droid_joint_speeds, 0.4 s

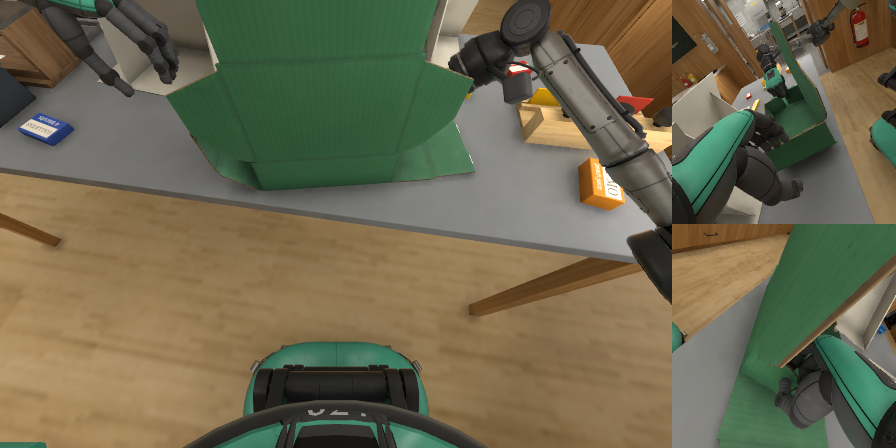R joints 63 39 -41 91 92 -82 -45, 539 -116 40, -9 10 -99, 13 99 9, 0, tips 17 42 106, 19 56 108, 7 45 63, -10 43 55, -22 42 50. L joints 88 60 -56 76 128 -94 -61, 535 272 170, -15 -26 -95, -10 96 -25, 52, tips 15 -13 124, 21 -80 125, 4 -80 125, -12 -81 122, -27 -83 109. Torso joints 139. Base. Head 0 47. Camera 188 0 393, 46 0 -89, 0 -100 0

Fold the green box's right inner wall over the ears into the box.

[0.00, 0.00, 0.00, 0.00, 0.00, 0.00, 0.00, 1.00, 0.000, 0.000, 0.000, 0.000, 0.000, 0.000, 0.000, 0.000, 0.000, 0.000, 0.000, 0.000, 0.000, 0.000, 0.000, -0.53, -0.02, 0.11, -0.09, 0.29, 0.28, -0.50, 0.45, 0.000, 0.000, 0.000, 0.000, 0.000, 0.000, 0.000, 0.000, 0.000, 0.000, 0.000, 0.000, 0.000, 0.000, 0.000, 0.000, 0.000, 0.000, 0.000, 0.00, 0.00]
